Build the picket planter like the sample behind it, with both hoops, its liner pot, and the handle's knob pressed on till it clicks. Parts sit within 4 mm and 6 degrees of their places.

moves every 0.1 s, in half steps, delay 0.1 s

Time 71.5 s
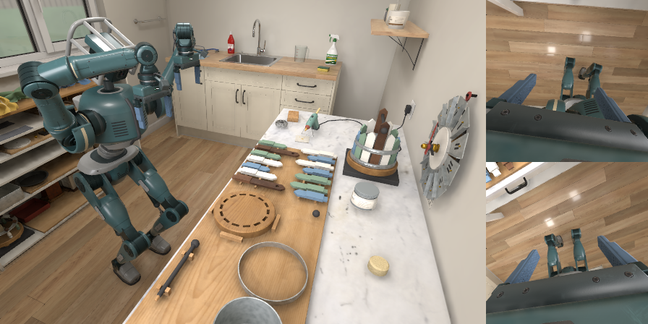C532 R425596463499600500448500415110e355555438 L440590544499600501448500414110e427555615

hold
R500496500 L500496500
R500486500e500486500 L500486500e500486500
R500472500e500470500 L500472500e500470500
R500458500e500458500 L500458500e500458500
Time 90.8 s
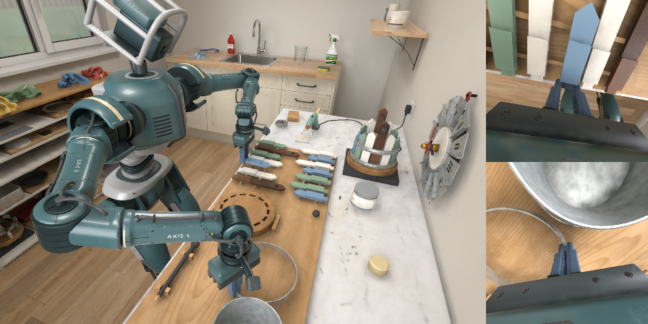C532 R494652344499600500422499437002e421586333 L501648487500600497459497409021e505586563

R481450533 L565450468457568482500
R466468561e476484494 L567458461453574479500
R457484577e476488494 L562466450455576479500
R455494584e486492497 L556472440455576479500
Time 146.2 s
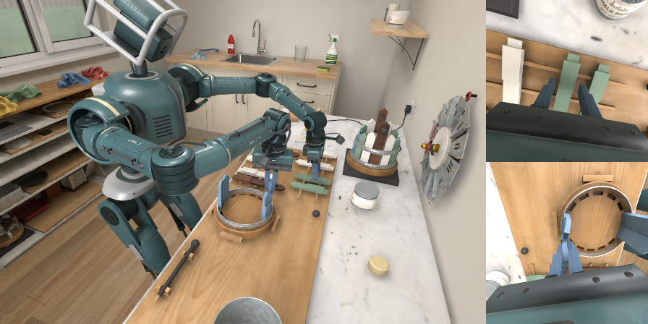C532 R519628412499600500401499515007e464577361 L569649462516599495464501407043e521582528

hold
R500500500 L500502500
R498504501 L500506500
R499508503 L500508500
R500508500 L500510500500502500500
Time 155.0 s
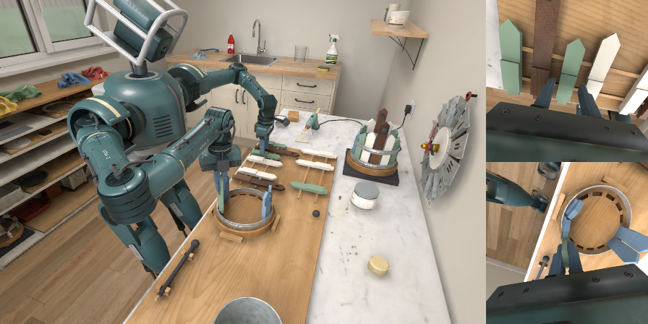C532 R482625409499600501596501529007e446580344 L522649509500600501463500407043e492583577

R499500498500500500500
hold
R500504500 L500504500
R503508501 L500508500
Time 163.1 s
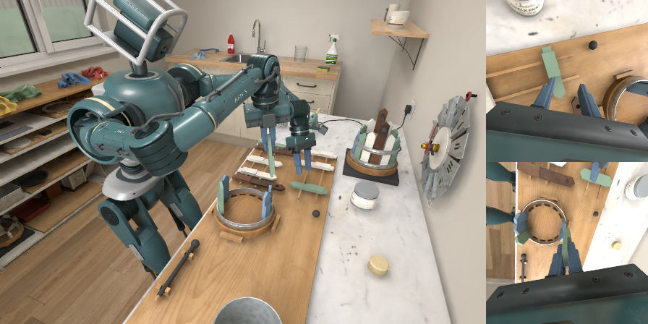C532 R516592405509600503599491491007e456560355 L556639448516595473435490425043e521578530

R490568435499600515500e478526472 L534552500523450510500
R494594464499596509500e487538477 L520544501513472506500
R496602491500582504500e493540483 L507526502505488502500
R494590507500564500500e495536487
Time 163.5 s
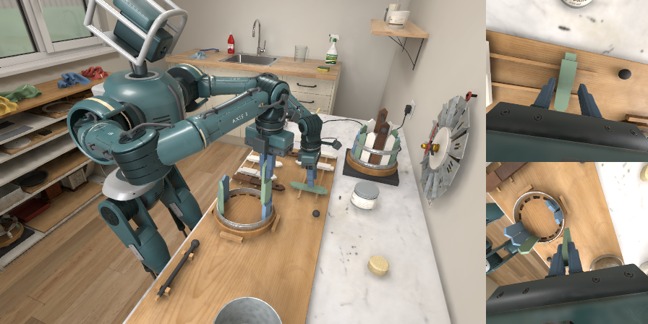C532 R514608392499600500569500428007e452567350 L562649448515599493462499408043e522580519

R485568523500538500500e500528494 L500500500
R479546534502516499500e504518500
R486538529
R492538514
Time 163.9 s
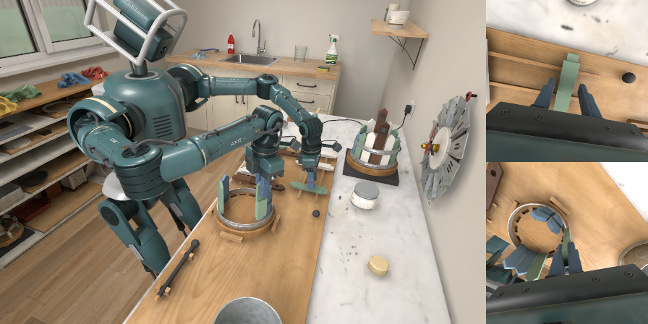C532 R511621397499600500550501413007e453572349 L562649448515599493462500407043e522580519

R497526503500500500500
hold
hold
hold
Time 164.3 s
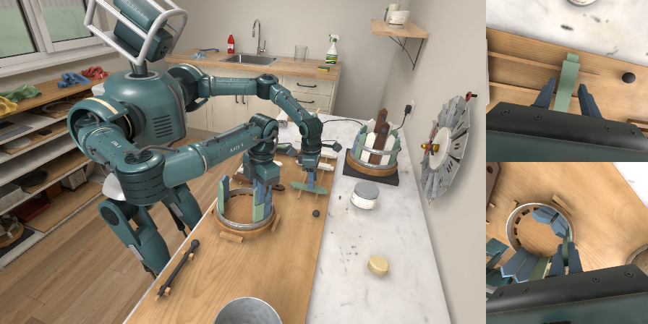C532 R510626398499600500550500413007e453573349 L562649448515599493462499407043e522580519

hold
R501500502 L500502500
L500506500
R499504503 L500510500
R498506501 L499512498
R500506500 L499512498
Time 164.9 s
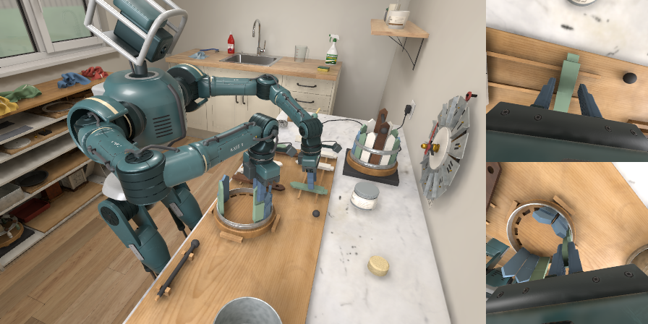C532 R510626399500600500550500413007e453574349 L562650448515599493462499407043e522581518

R501504497 L500510500
R501504497 L498510501
R501506497 L498510501
R500508500 L500510500
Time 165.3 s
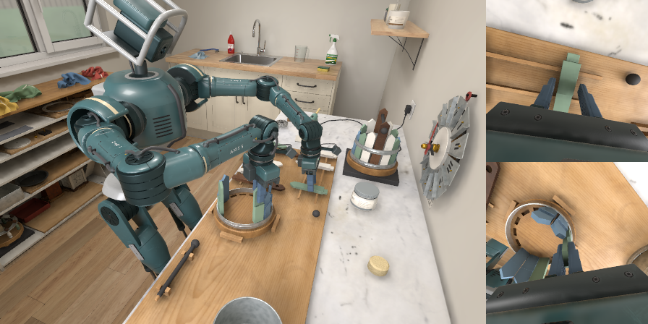C532 R510627398500600500550500414007e453574349 L562653448515599493462499407043e522583518

R500508500 L502510499
R500508500 L500508500
R500510500
R500510500 L500502500500498500500
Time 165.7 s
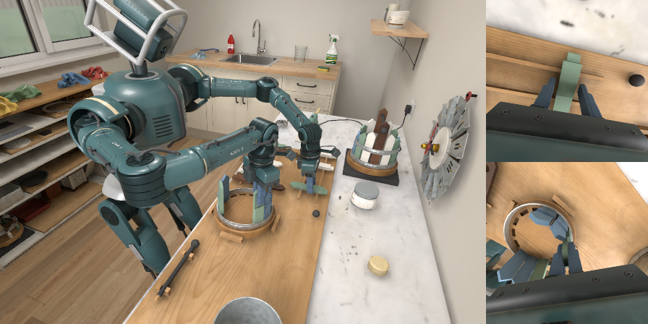C532 R510629398499600500550501413007e453575349 L562655448515599493462499407043e522583518

R500510500
R500508500
hold
hold
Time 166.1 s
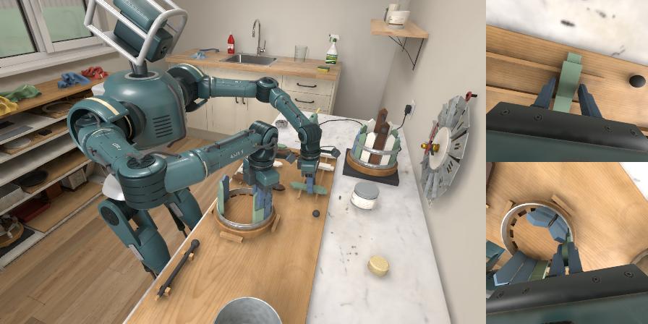C532 R510631398499600500550500413007e453576349 L562655448515599493463499407043e522583518

R501500502500500500510 L500500500500500500478
R500500500500500500508
R500500500
hold
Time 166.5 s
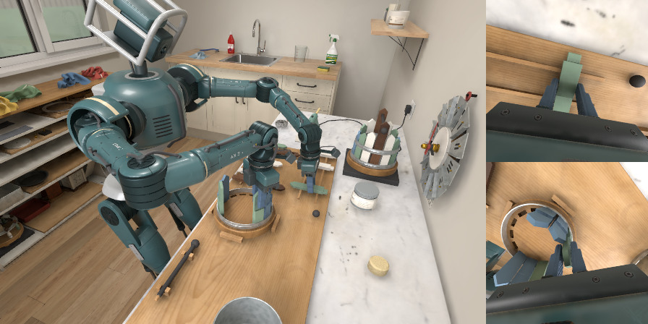C532 R510631398500600500550500413015e453576349 L562655448516599493463499407031e522583518

hold
hold
R500474500500500500509 L498474501
R501444502500502500500e501490502 L492450501500494504500e500472506
R502412512506508500500e500460506 L472436500492470518500e502466510
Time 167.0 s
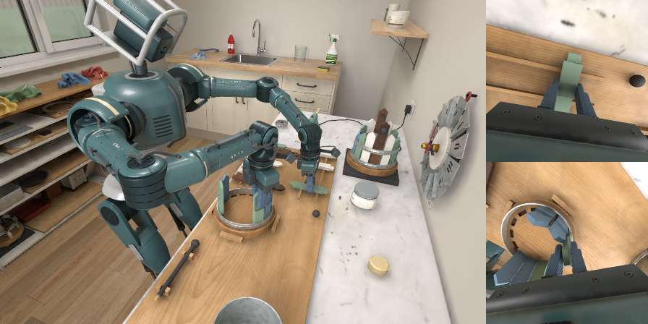C532 R510627398500600500550501413023e453574349 L562651448515599493463499407030e522581519

R506400526514518499500e498448507 L452440497487446533500
R517404549530538495500 L438444496482432541500
R522424573543556494500 L432452496481428544500
R526446584551564498500 L432456496481426546500
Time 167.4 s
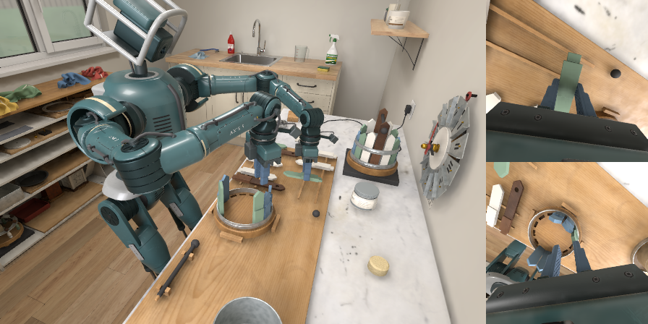C532 R513608406504599516532514406024e453567351 L551639447496599485504485401030e522578525

R528462588554562501500 L433456494481426546500
R526482584556560506500 L437454492479426547500
R524496579555556509500e497534493 L437454492479426547500e485504566
R520504563544544509500e497528493 L441456493481428544500e478498564
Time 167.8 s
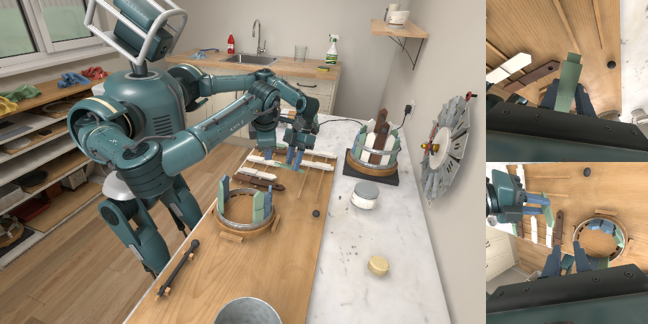C532 R518601424516586548488550414024e454573350 L537629446478590464560483422030e519579537

R514506542533528507500 L448458492484434541500
R508506521519514504500 L457466495485446534500
L468474495489460526500
L482486498495478515500
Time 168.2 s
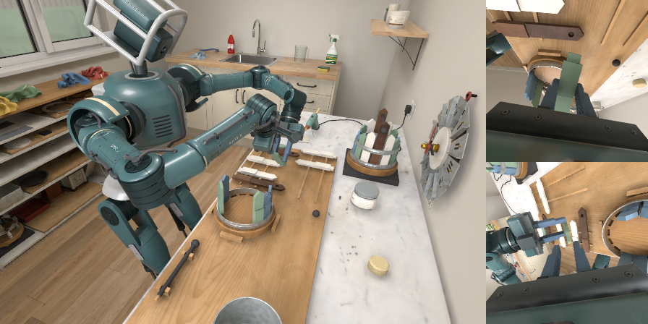C532 R521602432522576561471565429024e453576349 L527621445475578443590497457030e515579548

hold
hold
R500500500 L502502499500500500500
R501502502 L500500500
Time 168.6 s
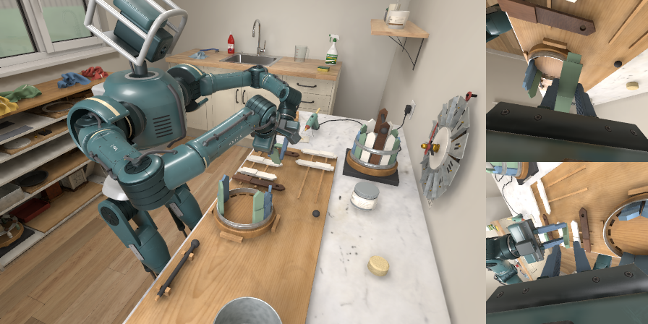C532 R521602432522576561472565429024e453576349 L526620444476577441593501463030e515579549

R504512511500502500500
R509526522
R511538534
R514546537
